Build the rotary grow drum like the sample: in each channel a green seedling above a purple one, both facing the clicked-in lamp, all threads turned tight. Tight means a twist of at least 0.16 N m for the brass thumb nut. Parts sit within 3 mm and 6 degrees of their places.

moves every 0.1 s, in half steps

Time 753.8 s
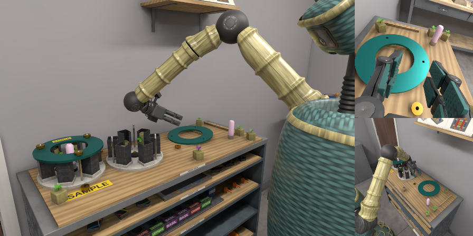C516 R503585535575549545550502414047e554485485

R603506556492550514500e570488574
R598506552494548515500e575490570
R597506549496548517500e580492567
R599506551498548516507e584492562
R596506551498546516500e584494557
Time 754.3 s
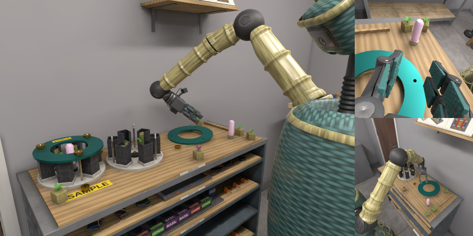C516 R530587550578562506506502400048e575482504

R593508549500546514500e588494552
R591508548501546516500e589496548
R589508548504544515500e592496543
R588508545505542513500
R588508545505542513500
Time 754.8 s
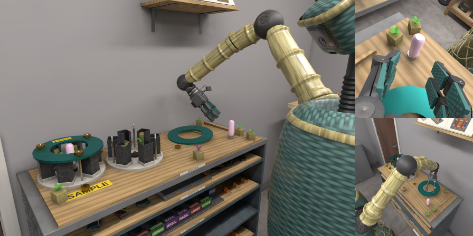C516 R555590563564573476464501407054e600481517

R585510543505542513500
R582512543506540512500
R579514541507538510500e584506520
R572518534507534510500e578508518
R552520520505522506500e552506513
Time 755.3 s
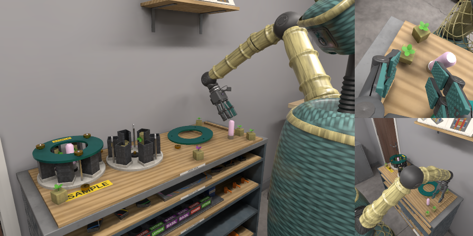C516 R578594575543581460432500427054e623482524

R529520508503512502500
R509514501
hold
hold
hold
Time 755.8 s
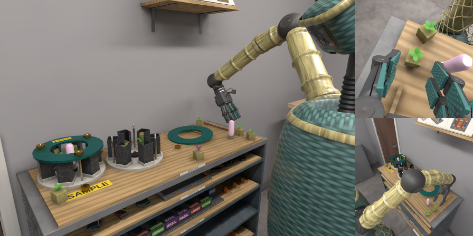C516 R582597576540582459428500430054e626483525

hold
hold
R503518492
R508540486
R510556485
R512558486
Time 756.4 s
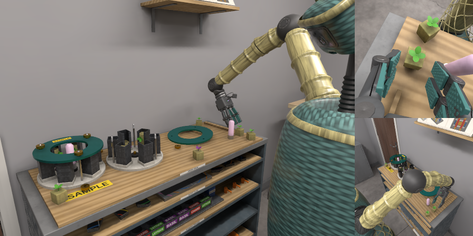C516 R583604574540582459428500430054e625485527

R511546488
R506528492e506510509
R502512494
hold
hold
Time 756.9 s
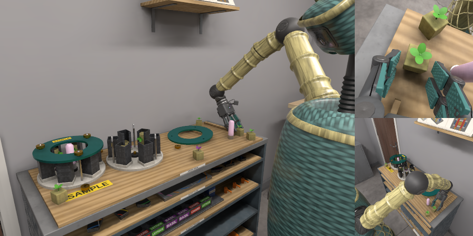C516 R585612572540582459428500430054e625487529

R498498499500500500478
hold
R500500500
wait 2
R500500500502500501496
hold
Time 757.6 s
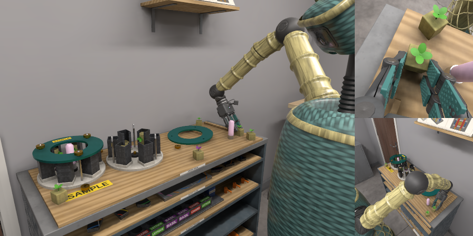C516 R585612572540582459428500430035e626487529

hold
R498480499
R498456499500498500500
R496426495
R491406491502494501500e522462459
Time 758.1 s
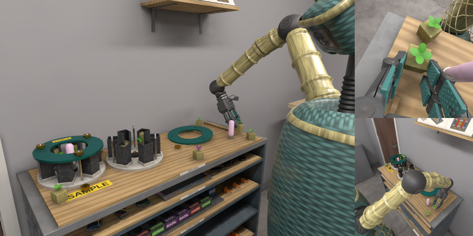C516 R584603572540582459429500430035e627483525

R480394483504486505500e526456450
R467392474506476509500e523452443
R451404463510466514500e523454443
R438422453509458519500e525462447
R429444447508452523500e527472458
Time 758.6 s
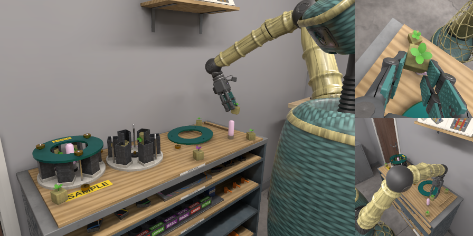C516 R574577564539589476450498414035e634471510

R425462447507450525500e531484473
R422476445503448527500
R420486443502446528500
R418494442499446529500
R420498441495446528500e529520525
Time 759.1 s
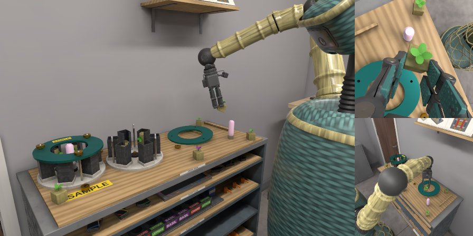C516 R552570549523597495499495400035e641469506

R420500441492446529500e525530540
R420500443488446528500
R420500441486444527500
R418500439484444526500
R418498439481444523500
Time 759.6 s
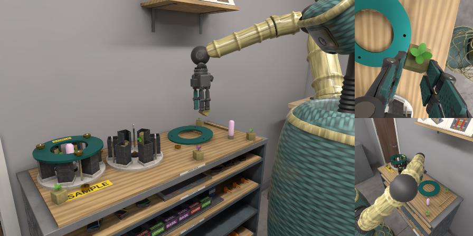C516 R530570532502600492551492414035e643477517

R420500441478444521500
R421500439474444519500
R421498439473444518500
R421500439472444515500e431558556
R420500441472444512500
